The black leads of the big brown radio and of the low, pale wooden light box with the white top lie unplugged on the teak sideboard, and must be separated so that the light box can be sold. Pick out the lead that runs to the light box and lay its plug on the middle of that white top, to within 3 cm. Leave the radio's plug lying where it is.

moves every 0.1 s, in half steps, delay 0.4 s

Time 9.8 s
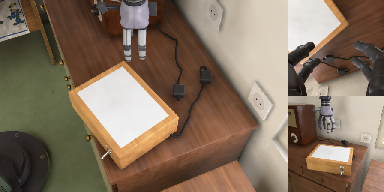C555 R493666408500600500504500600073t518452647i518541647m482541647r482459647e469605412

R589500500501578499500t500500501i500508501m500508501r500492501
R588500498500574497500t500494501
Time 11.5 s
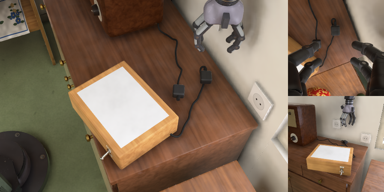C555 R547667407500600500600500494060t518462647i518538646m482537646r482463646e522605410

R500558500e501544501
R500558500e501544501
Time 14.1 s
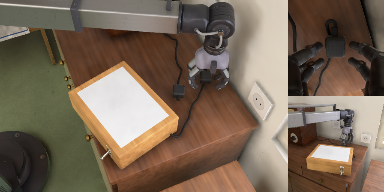C555 R546708407500600500600500494045t518470647i518530646m482530646r482470646e522646410

Rt500538479i500450467m500470479r500530479
R500492500t500536481i500452470m500473483r500527483e501492501
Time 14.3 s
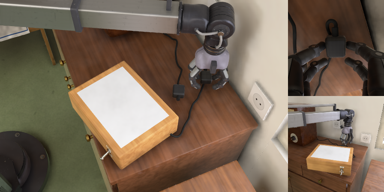C555 R546708407500600500600500494035t518475647i518525646m482525646r482475646e522646410

R500476500t500532484i500456475m500477487r500523487e501476501
R500460500t500529487i500459479m500480490r500520490e501462501
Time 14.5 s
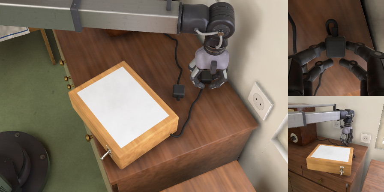C555 R546708407500600500600500494031t518476646i518523645m482513642r482487642e522646410

R500448500t500527489i500462482m500483491r500517491e501456501
R500442500t500524491i500465485m500486493r500514493e501456501
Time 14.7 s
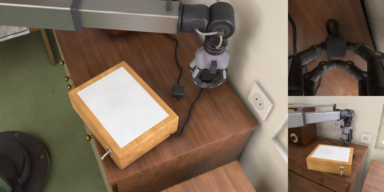C555 R546708407500600500600500494029t518478645i518523645m482505638r482495638e522646410

R500442500t500522492i500469487m500489495r500511495e501456501
R500444500t500520493i500471489m500491496r500509496e501456501
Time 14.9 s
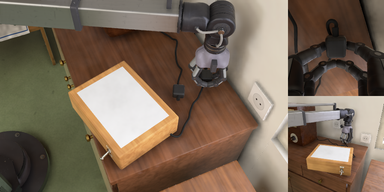C555 R546705407500600500600500494029t518478645i518523645m482505639r482495639e522644410

R501444501t500517494i500476491m500496498r500504498e500458503
R500442503500500500500t500514495i500480493m500499499r500501499e500456503
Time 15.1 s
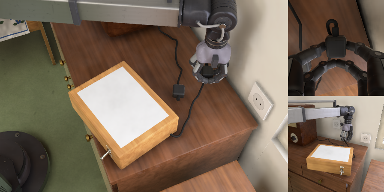C555 R546700407500600500600500494029t518478646i518523646m482505640r482495640e522639410

R500448503t500511496i500485495m500503501r500497501e500458503
R502458504t500510497i500487496m500504502r500496502e501458501
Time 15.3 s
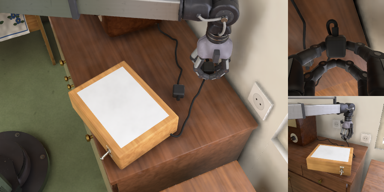C555 R546695406500600500600500494030t518477646i518523646m482505641r482495641e522634410

R503474503t501511497i500486496m500503501r500497501
R501494501t501514496i500482494m500497499r500503499
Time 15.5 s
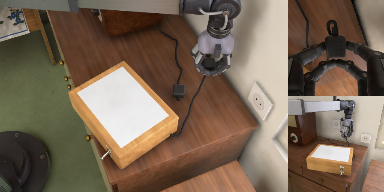C555 R546690406500600500600500494030t518477646i518523646m482506641r482494641e522629409

hold
Rm500497499r500503499
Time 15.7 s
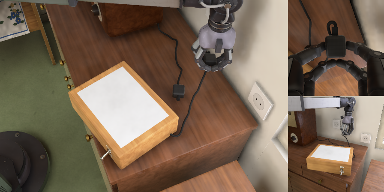C555 R546687406500600500600500494030t518477646i518523646m482507641r482493641e522624410

Rt500512496i500485495m500501500r500499500
R500500500500502500500t500510497i500487497m500504502r500496502
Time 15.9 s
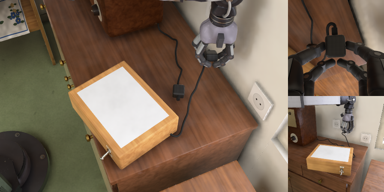C555 R547682406500600500600500494031t518476647i518523646m482509642r482491642e522620410

R495500482500516500500t500509497i500489497m500506502r500494502
R491500457500536500500
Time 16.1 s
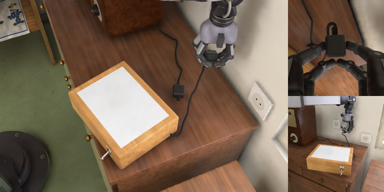C555 R547682406500600500600500494031t518476647i518523646m482507642r482493642e522621410

R485500430500556500500
R480500412500572500500t500510497i499486496m500499500r500501500
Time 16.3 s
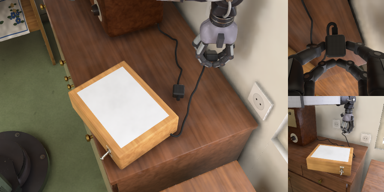C555 R547682406500600500600500494031t518476647i518523646m482507642r482493642e522621410

R474500404500578500500t500514495i499481493m500493497r500508497
R471500404500578500500t500516495i499478492m500490496r500510496
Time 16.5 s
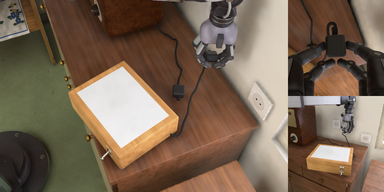C555 R546682405500600500599500489031t518476647i518524647m482510643r482490643e521621408

R467500403500578500500t500514495i499480493m500494497r500506497
R464500403500574500500t500513496i499482494m500499500r500501500
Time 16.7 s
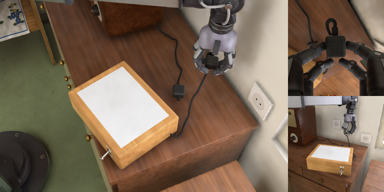C555 R545682400500600500597500476031t518477647i518524647m482512643r482488643e520621402

R459500406499572501500t500510497i499485496m500503502r500497502
R450500409497570500500t500509497i499487496m500505502r500495502
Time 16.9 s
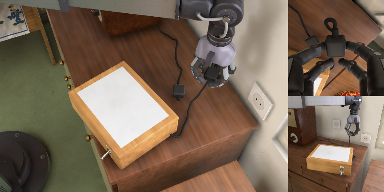C555 R543682390500600500586500450031t518477647i518524647m482512643r482488643e518621393

R442500418499564499500t500508498i499489497m500506502r500494502
R434500421500562500500t500506499i499491498m500506502r500494502
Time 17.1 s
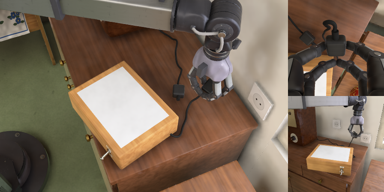C555 R540682380500600500568500426030t518477646i518523646m482507641r482494641e515621383

R425500434499558501500t500507498i499489497m500503501r500497501
R415502450499554501500t500509497i499487496m500499499r500501499
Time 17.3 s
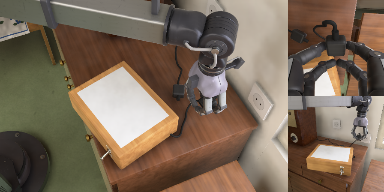C555 R535682366500600500538501408031t518477647i518524646m482508642r482493642e511621374

R407500472500552500500i499487496m500498499r500502499
R400500491500548500500t500510497i499485495m500497499r500503499
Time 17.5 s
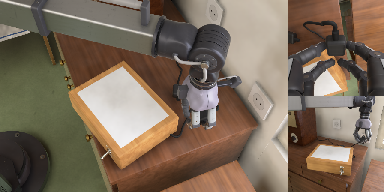C555 R529682357500600500515500401031t519477647i518524647m482511643r482489643e505621366

R400500509499544501500t500511496i499482494m500495498r500505498
R404500526499540501500t500512496
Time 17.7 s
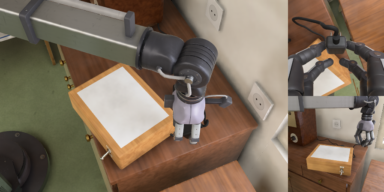C555 R520682350500600500492500400032t519477647i518524647m482514644r482486644e497621359

R406500541499538501500t500511497i499484495m500498500r500502500
R412500550500536500500t500510497i499485495m500501501r500499501
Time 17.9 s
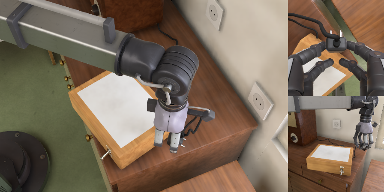C555 R510682346500600500473500404031t519477647i518524647m482513643r482488643e488621356

R415500558500534500500t500509497i500487496m500503501r500497501
R419500559501530501500t500507498i500489497m500505502r500495502
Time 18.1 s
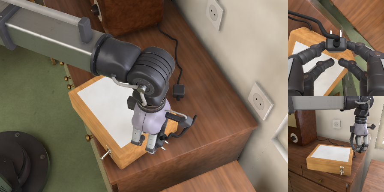C555 R500682347500600500457500410031t519477647i518524647m482511643r482490643e477621357

R427500560501526501500t500506499i500491498m500506502r500494502
R438500557500524500500t500507498i500490497m500503501r500497501
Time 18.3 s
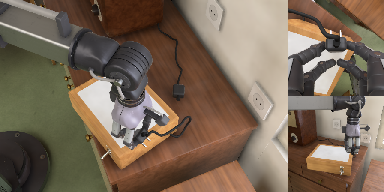C555 R489682351500600500444500417031t519477647i518524647m482508642r482492642e467621362

R453500543500518500500t500508498i500489497m500500499
R466500531501512501500t500510497m500498499r500501499
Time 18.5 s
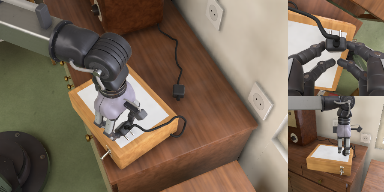C555 R482682355500600500436500423031t519477647i518524647m482509643r482491643e457621368

R482500516501506501500t500511496i500488496m500497499r500503498
Rt500513496i500487496m500496499r500504498
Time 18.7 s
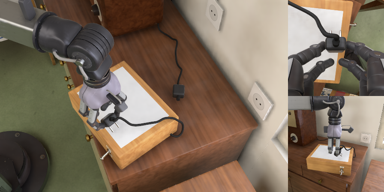C555 R471682364500600500426500433032t519476647i518524647m482513644r482487644e449621374

R497498500i500486496m500496499r500504499
Rt500515495i500485495m500496498r500504499
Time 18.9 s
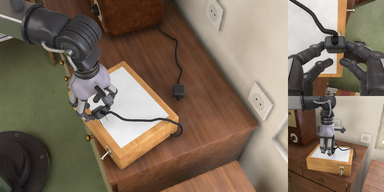C555 R466682369500600500421500438031t519475647i518523646m482514644r482486644e443621379

R499500501t500513496i500487496m500499500r500501500
R496500507500486500500t500511497i500489497m500502501r500498501
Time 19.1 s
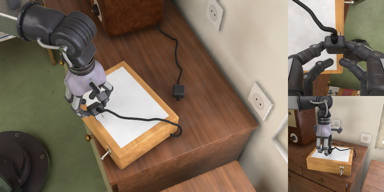C555 R464682371500600500420500440031t519475647i518523646m482513643r482487644e441621380

R492500517500468500500t500510497i500490498m500504502r500496502
R489498527500450500500t500509497i500492498m500504502r500496502
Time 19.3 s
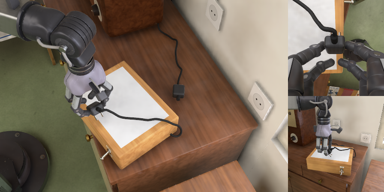C555 R464682371500600500420500440031t519475647i518522646m482511643r482489642e441621381

R488500535500436500500i500492498m500504501r500496501
R492500536500430500500t500508498i500492498m500503501
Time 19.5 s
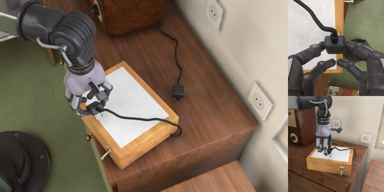C555 R464682371500600500420500440031t519475647i518522646m482508642r482491642e441621381

R498500536500430500500
R513498531501428499500t499511497i500488496m500497499r500503499
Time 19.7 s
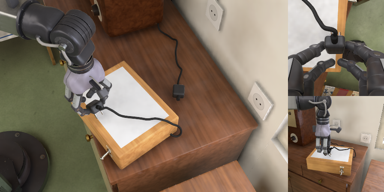C555 R463682372499600500424500435031t519475647i518522646m482510643r482490643e440621382

R528498520501426499500t499512496i500485495m500495498r500505498
R540500504500428500500t499510497i500485496r500504499
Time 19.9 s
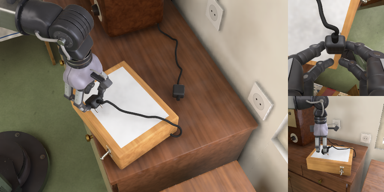C555 R462682376499600500445500417031t519476647i518523647m482513644r482487644e439621386

R546500488500428500500t500508497i500488496m500501500r500499500
R546500477501434499500t500506498i500490498m500505502r500495502
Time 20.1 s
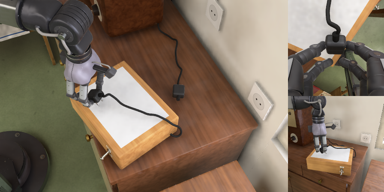C555 R461682380499600500467499405032t519476647i518524647m482514644r482486644e438621389

R540500474501442499500t500505498i500492498m500507502r500494502
R532500480500452500500m500504501r500496501
